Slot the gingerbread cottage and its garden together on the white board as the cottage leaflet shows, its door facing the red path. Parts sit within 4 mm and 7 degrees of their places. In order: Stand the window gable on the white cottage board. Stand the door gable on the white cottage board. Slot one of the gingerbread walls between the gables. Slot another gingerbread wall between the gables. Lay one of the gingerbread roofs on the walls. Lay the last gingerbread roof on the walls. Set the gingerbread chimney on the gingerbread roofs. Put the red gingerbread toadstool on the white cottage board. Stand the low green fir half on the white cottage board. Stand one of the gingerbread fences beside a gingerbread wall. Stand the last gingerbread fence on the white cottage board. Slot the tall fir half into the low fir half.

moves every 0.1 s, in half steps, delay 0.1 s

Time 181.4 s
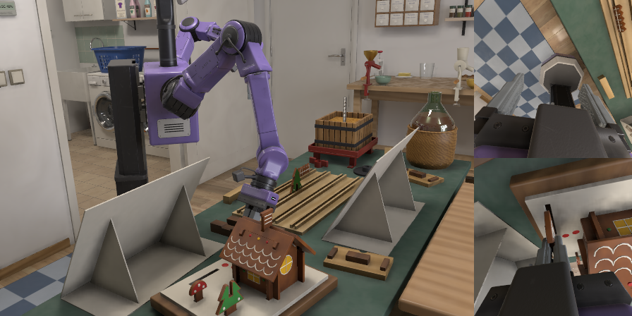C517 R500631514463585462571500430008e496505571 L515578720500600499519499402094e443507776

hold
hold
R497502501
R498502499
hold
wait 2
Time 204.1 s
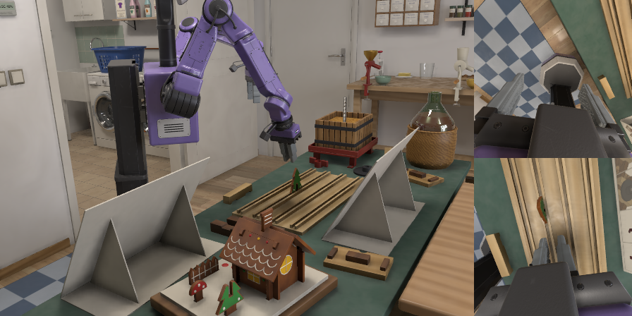C517 R543612618520595523579498438017e479488618 L515578720500600499519499402094e443507776

R523554571e595550474
R517548545e588546463
R508530526e568536465
Re550526470
R499502510
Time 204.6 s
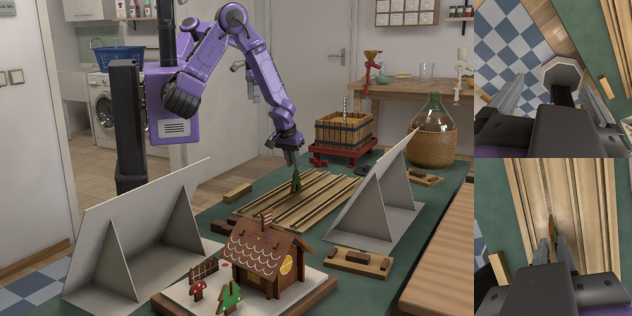C517 R547621629521594525579499439017e489494618 L515578720500600499519499402094e443507776

hold
hold
hold
R498500506
R498500508
R497500510
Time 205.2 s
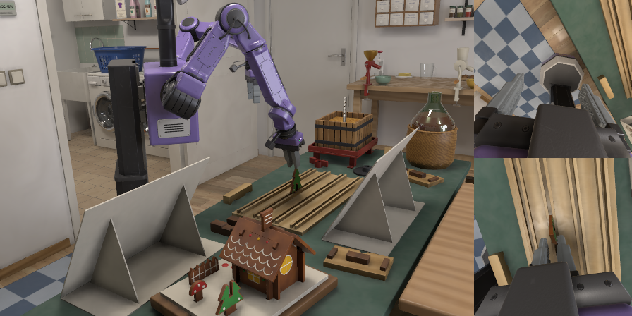C517 R547621630521594526579499439017e490494618 L515578720500600499519499402094e443507776

hold
hold
hold
R498500508501500498492
hold
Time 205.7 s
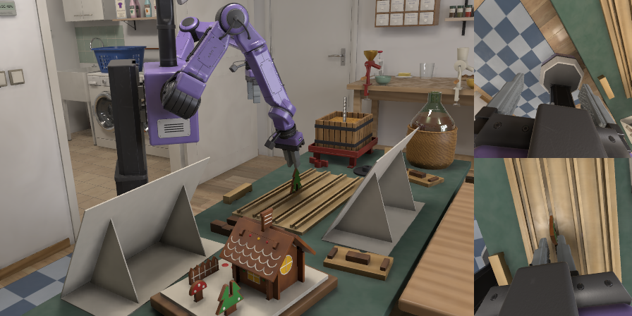C517 R547621630521594526579499439016e490494618 L515578720500600499519499402094e443507776

hold
hold
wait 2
R498500508502500501503
R498500508502500501503
R498500506502500501496
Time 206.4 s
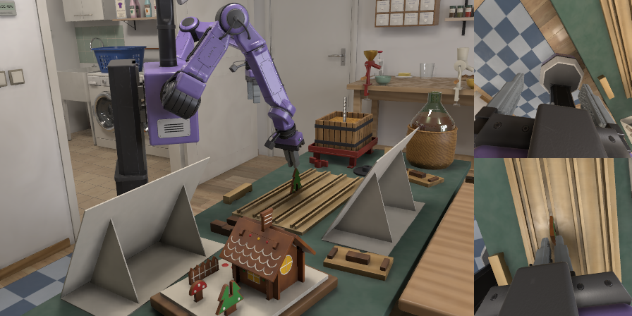C517 R547621630521594526579499439011e490494617 L515578720500600499519499402094e443507776

hold
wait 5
R496500507
R495500509
hold
hold
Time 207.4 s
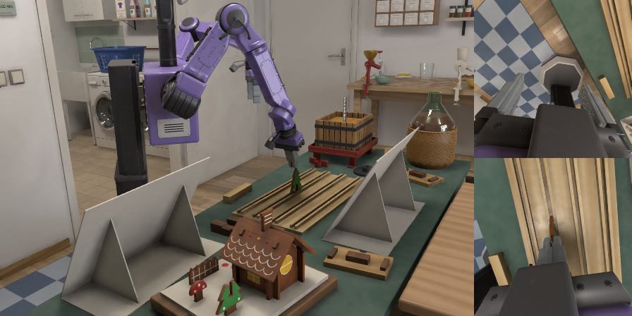C517 R547621630521594526579499439004e490494617 L515578720500600499519499402094e443507776

hold
R498500508501500498505
hold
hold
hold
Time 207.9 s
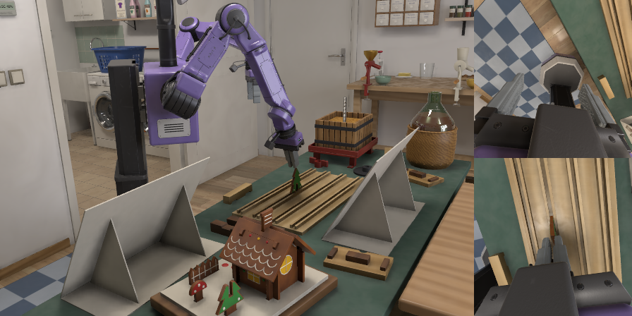C517 R547621630522594526579499439008e490494617 L515578720500600499519499402094e443507776

hold
hold
R498500506500500500509
hold
hold
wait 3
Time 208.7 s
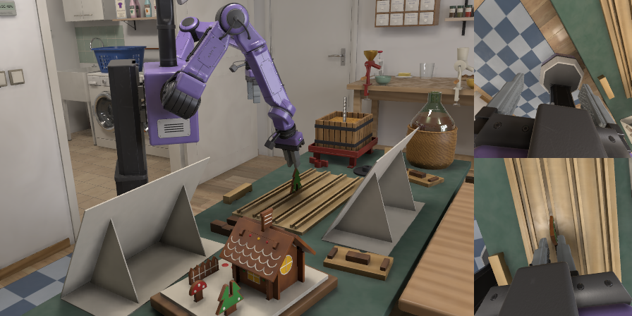C517 R547621630521594526579498439017e490494617 L515578720500600499519499402094e443507776

R500510513502500501500
R503522516504500501500
R506532519e561542474
R507536517e561544474
R505532516e556544476
R501528515e550540476
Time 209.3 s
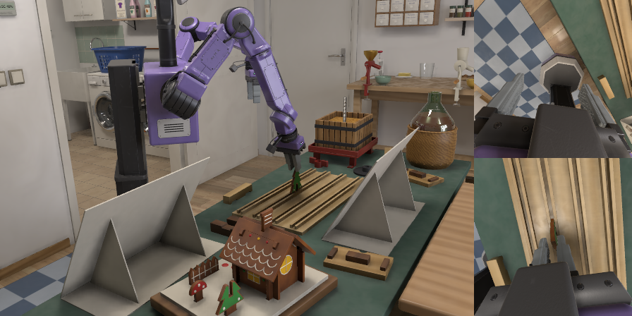C517 R548626632521594527579500439017e495497616 L515578720500600499519499402094e443507776

Re540534479
R498508508
R496504505
hold
hold
